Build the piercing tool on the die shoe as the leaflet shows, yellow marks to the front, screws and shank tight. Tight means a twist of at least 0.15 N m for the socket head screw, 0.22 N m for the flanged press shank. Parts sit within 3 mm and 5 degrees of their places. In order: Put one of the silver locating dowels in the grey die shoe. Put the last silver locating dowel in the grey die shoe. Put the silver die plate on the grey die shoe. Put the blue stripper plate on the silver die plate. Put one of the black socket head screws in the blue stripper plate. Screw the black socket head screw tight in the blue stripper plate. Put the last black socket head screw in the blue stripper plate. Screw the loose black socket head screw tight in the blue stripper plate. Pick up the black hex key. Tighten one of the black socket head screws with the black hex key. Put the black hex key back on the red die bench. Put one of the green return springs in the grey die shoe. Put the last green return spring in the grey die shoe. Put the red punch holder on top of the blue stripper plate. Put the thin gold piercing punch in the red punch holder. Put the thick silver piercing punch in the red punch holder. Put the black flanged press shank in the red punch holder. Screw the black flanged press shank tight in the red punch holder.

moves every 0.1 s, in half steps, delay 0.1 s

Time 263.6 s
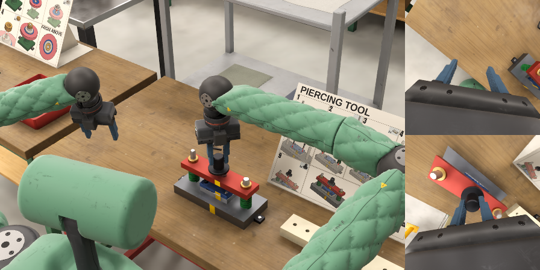C536 R500748564500600500600500507029e594693481 L419740586506596529598500482068e296719549

R498500498500618500500
R498500498500616500500
R498500498500616500500e488472502
R498500498500614500500
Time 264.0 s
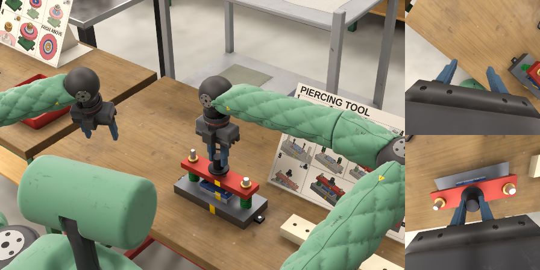C536 R500748564500600500571500429029e593687479 L419740586506596529598500482068e297719549

R498500498500614500500
R498500498500618500500
R500500498500616500500
R500500498500590500500e483476504
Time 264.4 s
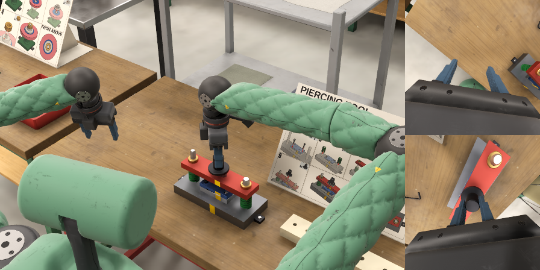C536 R499748564500600500495500400029e591679478 L419740586506596529598500482068e296719549

R498498498500546500500
R498498498500514500500
hold
hold
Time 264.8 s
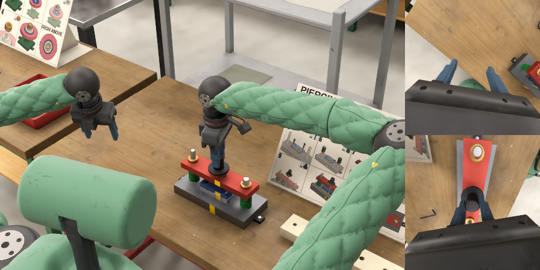C536 R500748564500600500464500407029e590675477 L419740586506596529598500482068e297719549

R500500498500494500514
R500498498500484500508
R500498498500446500500
R500498498500408500500
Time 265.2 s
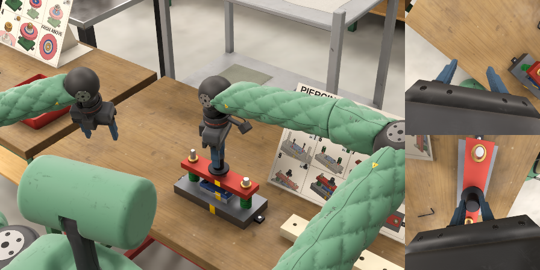C536 R499748564500600500472500404037e590676477 L419740586506596529598500482068e297719549

R500498496500390500500
R500496496500386500500
R500496496500384500500e504540515
R500496496500386500500
